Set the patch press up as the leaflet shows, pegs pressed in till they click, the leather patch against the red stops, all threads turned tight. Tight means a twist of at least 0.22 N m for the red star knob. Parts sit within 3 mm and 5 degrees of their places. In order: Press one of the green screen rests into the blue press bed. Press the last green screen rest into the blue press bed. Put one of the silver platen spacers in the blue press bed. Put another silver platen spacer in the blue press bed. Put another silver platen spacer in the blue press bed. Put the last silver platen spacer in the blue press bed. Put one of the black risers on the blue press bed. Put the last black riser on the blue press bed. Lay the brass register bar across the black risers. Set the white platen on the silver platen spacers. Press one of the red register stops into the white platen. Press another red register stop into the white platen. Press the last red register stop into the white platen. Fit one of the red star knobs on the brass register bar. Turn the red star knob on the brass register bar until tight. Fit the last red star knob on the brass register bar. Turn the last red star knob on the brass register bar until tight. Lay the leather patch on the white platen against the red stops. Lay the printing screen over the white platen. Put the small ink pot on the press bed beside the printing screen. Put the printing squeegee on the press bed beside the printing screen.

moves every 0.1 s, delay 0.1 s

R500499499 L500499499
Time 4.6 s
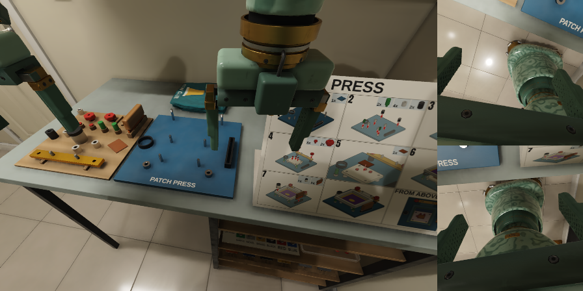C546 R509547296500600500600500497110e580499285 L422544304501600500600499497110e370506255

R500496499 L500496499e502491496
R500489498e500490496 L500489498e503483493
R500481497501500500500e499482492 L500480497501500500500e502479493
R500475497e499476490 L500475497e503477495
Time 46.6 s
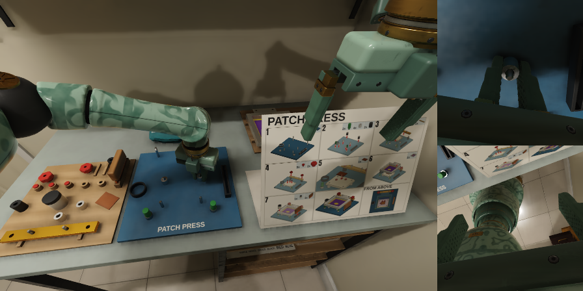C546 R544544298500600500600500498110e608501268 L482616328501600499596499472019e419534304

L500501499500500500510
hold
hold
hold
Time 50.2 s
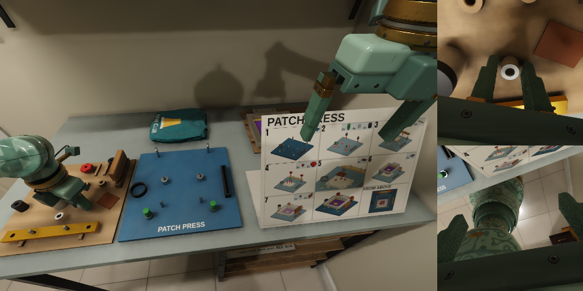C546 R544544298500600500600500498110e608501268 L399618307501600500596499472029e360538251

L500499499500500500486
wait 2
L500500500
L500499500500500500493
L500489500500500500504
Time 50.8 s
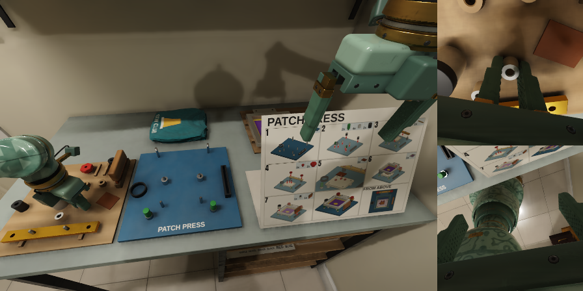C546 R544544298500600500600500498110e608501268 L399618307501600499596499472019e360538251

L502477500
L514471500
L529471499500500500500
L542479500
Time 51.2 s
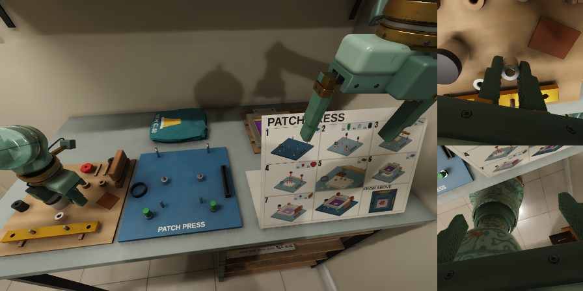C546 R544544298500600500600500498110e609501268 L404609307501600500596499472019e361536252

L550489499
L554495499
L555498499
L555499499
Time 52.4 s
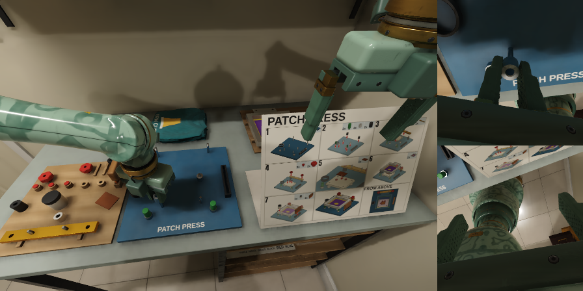C546 R544543298500600500600500498110e608501268 L457605305500600499596499472019e390527290

L500500500
hold
L499502500
L499504500
L499505500
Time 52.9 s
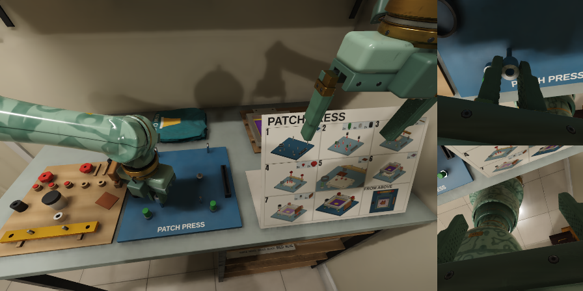C546 R544544298500600500600500498110e608501268 L457606305501600499596499472019e389528290

L499505500
L499505500
L500505499
L500505499
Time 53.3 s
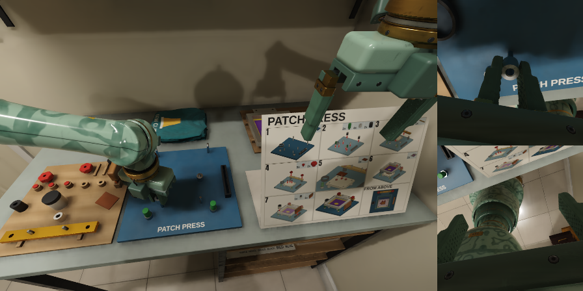C546 R544544298500600500600500498110e608501268 L456609305501600499596499472019e389529290

L500504500
L500504500
L500505499
L500505499
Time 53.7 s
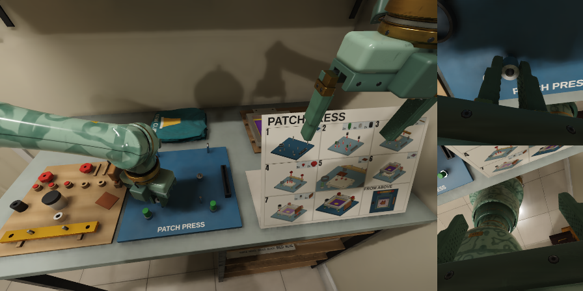C546 R544544298500600500600500498110e608501268 L456611305501600499596499472019e390531290

L500505500
L500505500
L500505500
L500504500
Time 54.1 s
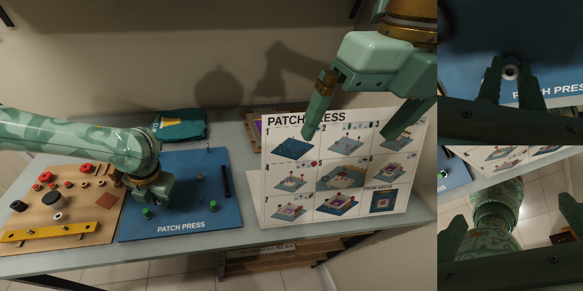C546 R544544298500600500600500498110e608501268 L456613305501600499596499472019e390532291

L500504499
L500505499
L500505499
L500504500
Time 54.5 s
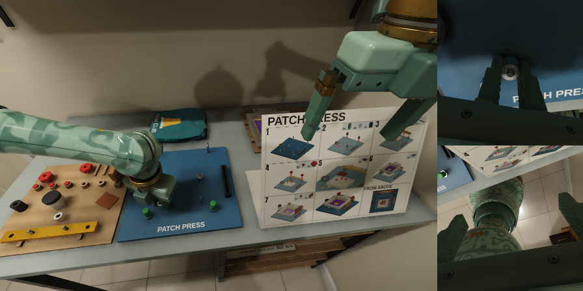C546 R544544298500600500600500498110e608501268 L456616305501600499596499472019e390534291

L500503500
hold
hold
L500500500
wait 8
L500500500500500500510
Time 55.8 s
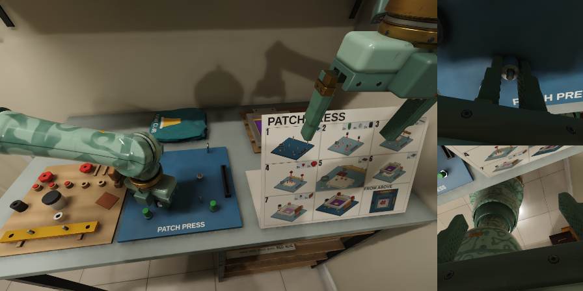C546 R544544298500600500600500498110e608501268 L456616305501600499596499472019e390534291

L500500500500500500509
hold
L500499499
L500494499
L500478499
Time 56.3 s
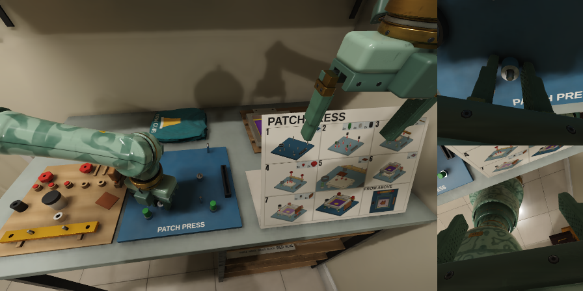C546 R544544298500600500600500498110e608501268 L456616305501600499596499472028e390533291

L494467499
L478474497500499500500
L462486494500497500500
L451495494500495500500
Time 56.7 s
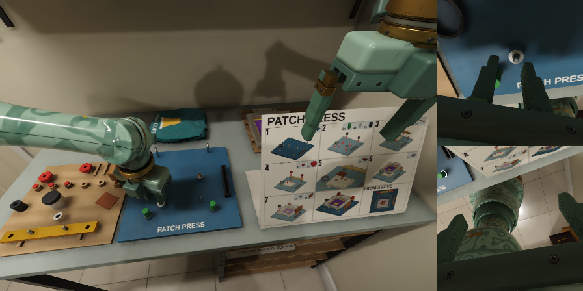C546 R544544298500600500600500498110e608501268 L450606305501600499596499473028e381528283

L449498494500493500503
L448500493499493501500
L448500493499493501500
L448500493500493501500
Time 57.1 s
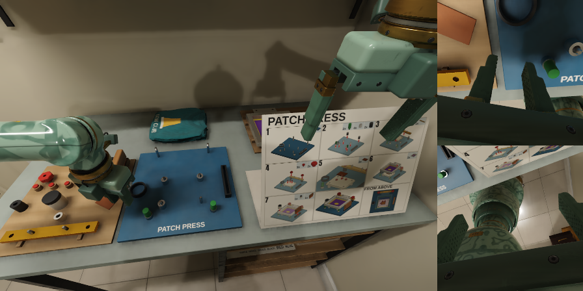C546 R544544298500600500600500498110e608501268 L428605302501600499598498483031e366532263

L448501493500494501500
L448501493500493501500
L449501494500493501500
L453502494500494501500
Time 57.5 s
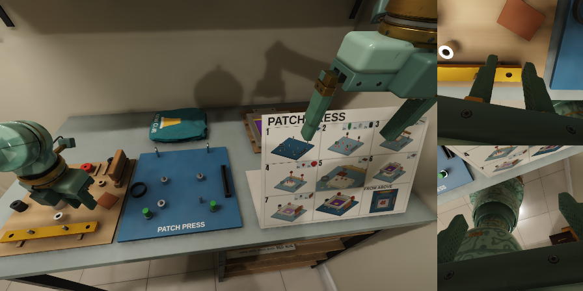C546 R544544298500600500600500498110e608501268 L406605300502600500600498493031e358537243

L459503495500495501500
L469504496
L481504498
L491503499
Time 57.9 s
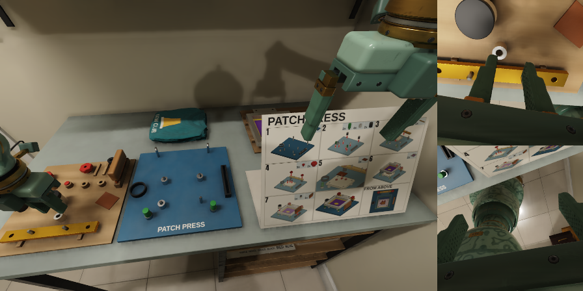C546 R544544298500600500600500498110e609501268 L391606298502600500600498498031e357541234

hold
hold
L500510500
L500520500
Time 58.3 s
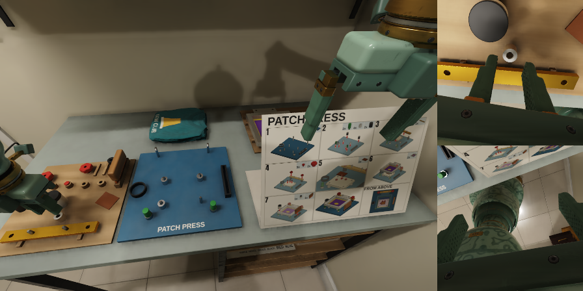C546 R544544298500600500600500498110e608501268 L390607298501600500600499498031e357541234

L500522500
L500518499
L500512499
L500507500
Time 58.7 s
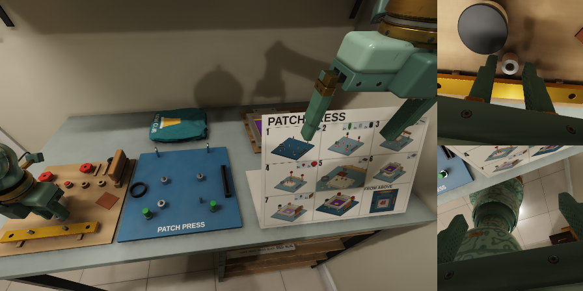C546 R544544298500600500600500498110e608501268 L390616298501600500600499498031e357541236

L501503500
L500501499
L500500499
hold
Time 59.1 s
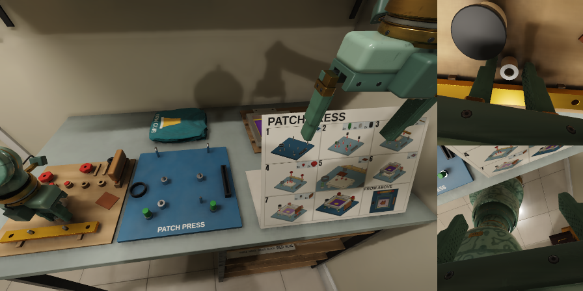C546 R544544298500600500600500498110e608501268 L390618298501600500600499498031e357541236

L500500500500500500483
hold
hold
hold
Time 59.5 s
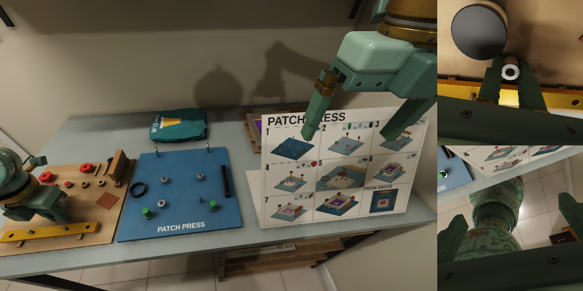C546 R544544298500600500600500498110e608501268 L390618298501600500600499498019e357541236

L500497500500500500494
L500486500
L503475500
L517471502
L534473504500499500500
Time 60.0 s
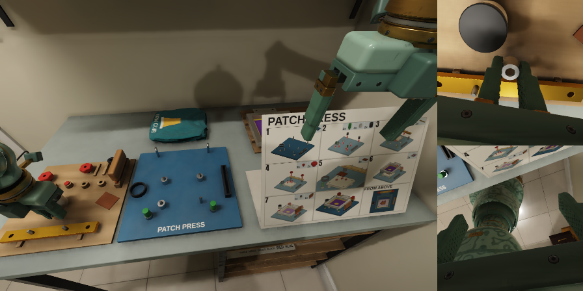C546 R544543298500600500600500498110e608501268 L391611298501600500600499498019e357540236

L546481506500497500500
L552490506500495500500
L555496506500494499500e514486547
L556498506500495499500e519485550
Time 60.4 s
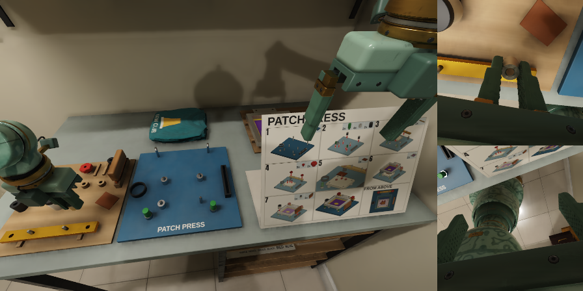C546 R544544298500600500600500498110e608501268 L411604300500600500600500504019e361535253

L555499507500496499500e525485552
L555500506500496499500
L555500507500495499500
L556499506500495499500
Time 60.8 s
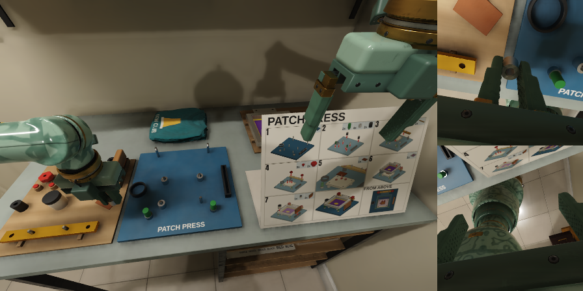C546 R544544298500600500600500498110e608501268 L434603303500600499599500510019e374529275

L556499506500496499500
L556500507501496499500
L555500507501495499500
L555500507500495499500
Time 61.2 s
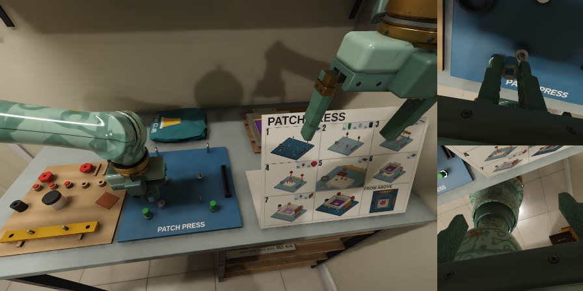C546 R544544298500600500600500498110e608501268 L458604305500600499598500517019e394526292

L552501506500495499500
L547502505500496499500
L535504504
L523505504501499499500
